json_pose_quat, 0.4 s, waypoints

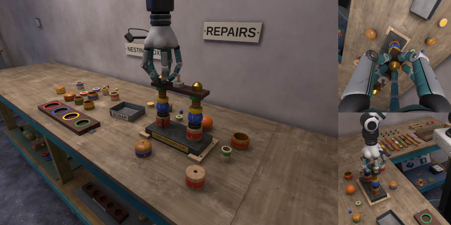R 589 70 219, 0 0 -100, 98 -19 0, 36, tips 0 -26 146, 24 -8 146, 15 21 147, -15 21 147, -24 -8 147. Base. Camera 232 -396 387, 57 69 -45, 77 -64 -1
{"arm": {"position": [0.589, 0.070, 0.219], "rotation": [0.001, 0.771, 0.637, 0.000], "gripper": 0.036, "thumb": [0.000, -0.026, 0.146], "index": [0.024, -0.008, 0.146], "middle": [0.015, 0.021, 0.147], "ring": [-0.015, 0.021, 0.147], "little": [-0.024, -0.008, 0.147]}, "base": [0.000, 0.000, 0.000]}

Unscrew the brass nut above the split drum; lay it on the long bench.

{"arm": {"position": [0.588, 0.070, 0.219], "rotation": [-0.001, 0.965, 0.261, 0.001], "index": [0.025, -0.008, 0.147], "middle": [0.016, 0.022, 0.147], "ring": [-0.016, 0.021, 0.147]}}
